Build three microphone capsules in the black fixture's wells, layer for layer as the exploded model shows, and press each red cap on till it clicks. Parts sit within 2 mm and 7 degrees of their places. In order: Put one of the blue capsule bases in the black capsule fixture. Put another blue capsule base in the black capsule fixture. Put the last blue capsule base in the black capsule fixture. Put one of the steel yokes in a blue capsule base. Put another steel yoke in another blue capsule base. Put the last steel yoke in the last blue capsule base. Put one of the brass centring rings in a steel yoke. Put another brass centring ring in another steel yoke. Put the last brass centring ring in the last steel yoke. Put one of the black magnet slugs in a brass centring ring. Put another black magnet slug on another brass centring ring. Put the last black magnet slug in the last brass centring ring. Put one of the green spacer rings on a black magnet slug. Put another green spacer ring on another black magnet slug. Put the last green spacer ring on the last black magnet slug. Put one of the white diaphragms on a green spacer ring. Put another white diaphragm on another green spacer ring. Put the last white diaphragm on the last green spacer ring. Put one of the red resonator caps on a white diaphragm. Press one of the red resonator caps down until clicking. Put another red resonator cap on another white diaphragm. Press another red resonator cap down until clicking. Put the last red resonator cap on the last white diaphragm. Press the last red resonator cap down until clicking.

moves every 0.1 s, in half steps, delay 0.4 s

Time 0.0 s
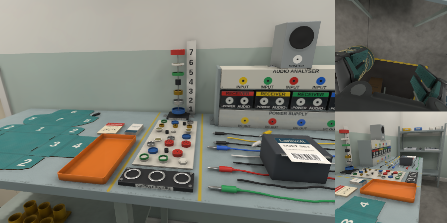C518 R556518255500600501596501471112e461387250

hold
B502500504
B508500514
B515500527
R499502507 B523501540
R496500507 B529501552
B534502560
B539502568
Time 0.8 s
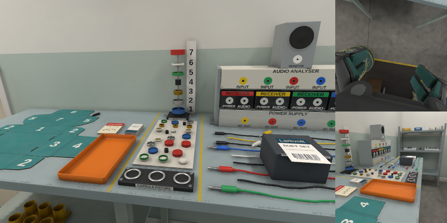C518 R554518261500600501596501474112e460387252

R497500503 B541503572
B543503575
B543503573
B540503569
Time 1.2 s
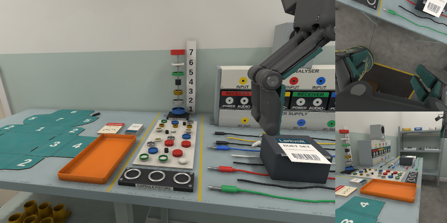C518 R539518300499600501600501490112e448387273

B536502563
B532502554
B526501545
R501498499 B519501533
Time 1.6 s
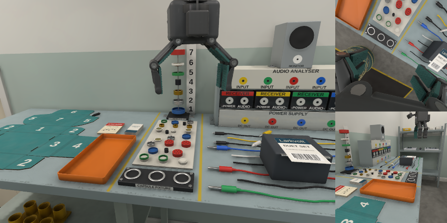C518 R508518347499600500599501512112e426388300

R504498496 B512501520
hold
R504498496
hold
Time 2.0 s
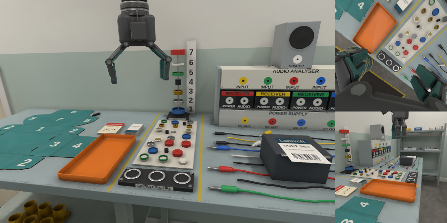C518 R481518375500600500596500528112e406388317

hold
hold
R507514504500508500460
R517530508500514500460
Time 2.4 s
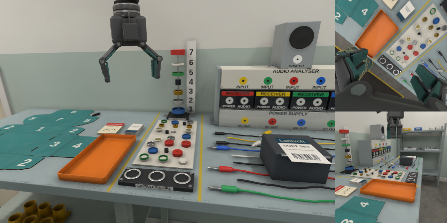C518 R478518378499600500595501530112e401388320

R524550512500516500460
R526566514500516500460e532532553
R524580512500516500466e538536559
R523586511501516499500e539542560
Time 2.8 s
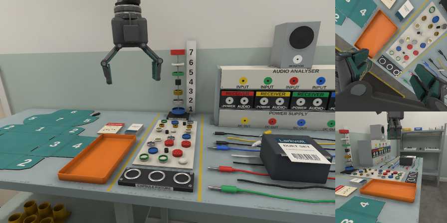C518 R479520378499600500597501526100e402388321

R520590511500518497500e536546557
R516590510499518499500
R513584507500516500500
R511578503501516499500e532542545
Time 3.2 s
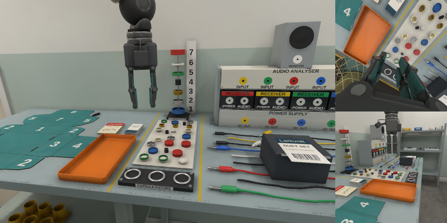C518 R484535381499600500599501514034e408395333

R507564501501516499500
R504548501501516499500
R501530501501512499500
R500518500500508500500
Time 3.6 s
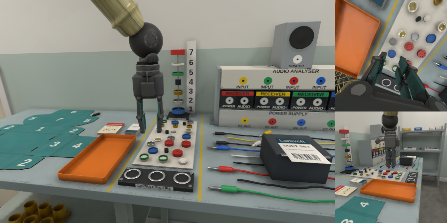C518 R488555384500600499600500501034e415407345

hold
hold
hold
hold
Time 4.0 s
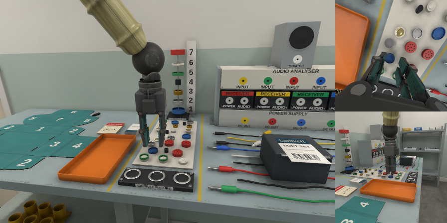C518 R489564384500600500600500491034e419414352

R500500500
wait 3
R494502503
R490508507
R492516506
R497520500
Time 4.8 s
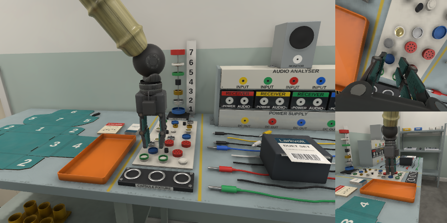C518 R489565384500600499599500490034e419415352

R501520499503502500500e519504507
R500516500e518502504
R499508499500500500500e509502503
R499502499
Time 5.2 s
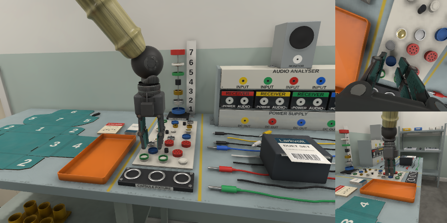C518 R488567385500600499599500490034e418416353

hold
R500500500500500500492
hold
hold
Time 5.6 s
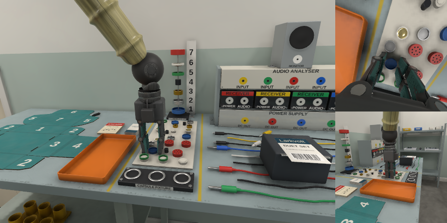C518 R488570385500600500599500489034e421417354

hold
hold
hold
R500480500
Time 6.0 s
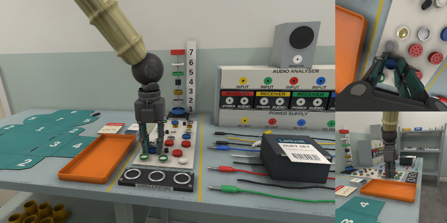C518 R488570385500600500599500489028e421417355

R497462494
R483464472500502500500
R469478445500506500500e484464471
R462486430500508500500e488458466
R462490430500508500500
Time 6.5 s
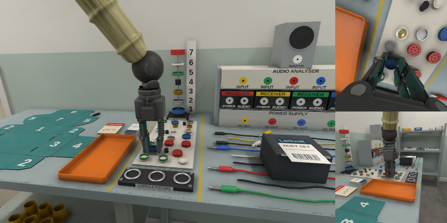C518 R488568385500600500599500489028e420417354

R469494445
R481496468500502500500
R493500485499502501500
hold
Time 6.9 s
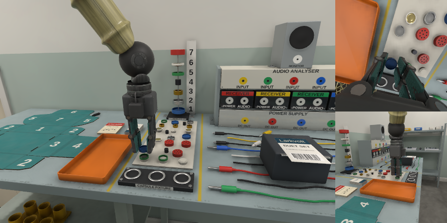C518 R481563373500600500599500485028e417409348

hold
R497498500
hold
hold
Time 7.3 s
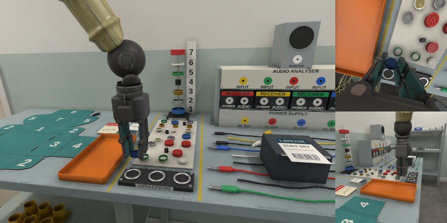C518 R478563367500600500599500483028e415405344

hold
R498500484
R498502468
R496504458e528482491
R496508455e535480492
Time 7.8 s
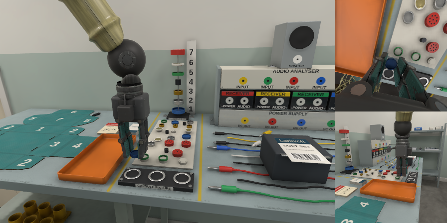C518 R478563367500600500599500483028e415405344

R498512459e534486497
R497514469e530494501
R498514482e524500504
R500514492e519502507
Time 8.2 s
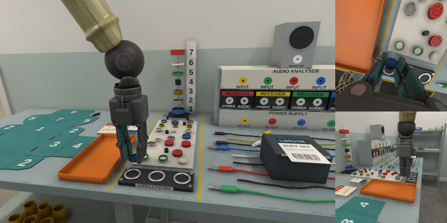C518 R477563361500600500599500483028e418403343

R500512497e513504507
R500508500e509504506
R500506500e504504504
R499506499e504502504
